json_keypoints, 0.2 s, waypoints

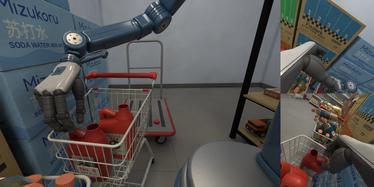R 659 15 586, -9 10 -99, 12 99 9, 32, tips 22 40 177, 33 93 178, 9 93 178, -14 57 94, -31 55 85. L 594 204 1005, 41 -80 -44, -88 -48 5, 136, tips 21 15 175, 30 -148 177, 6 -149 178, -18 -150 173, -40 -147 146. Camera 418 355 810, 7 -93 -35, -100 -6 -3
{"right": {"points": [669.5, 3.4, 705.3, 655.6, -10.7, 584.1, 661.6, 40.6, 588.6], "thumb": [21.6, 39.9, 176.7], "index": [33.3, 93.0, 177.8], "middle": [8.7, 93.0, 177.7], "ring": [-14.1, 57.1, 94.0], "little": [-30.6, 55.3, 84.9]}, "left": {"points": [544.9, 299.5, 1058.1, 525.7, 166.4, 1009.0, 662.7, 241.1, 1001.4], "thumb": [21.3, 15.5, 175.3], "index": [29.9, -148.5, 177.0], "middle": [5.6, -149.0, 177.9], "ring": [-17.8, -149.9, 172.6], "little": [-39.9, -147.0, 145.9]}}

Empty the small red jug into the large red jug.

{"right": {"points": [668.4, 1.9, 685.0, 655.1, -12.5, 563.9, 660.9, 38.7, 568.2], "thumb": [21.7, 39.8, 176.7], "middle": [9.5, 93.2, 177.8], "ring": [-14.2, 57.6, 93.8], "little": [-30.2, 56.0, 84.6]}, "left": {"points": [544.8, 299.0, 1057.9, 525.7, 165.9, 1008.7, 662.7, 240.8, 1001.3], "index": [29.9, -148.4, 177.0]}}
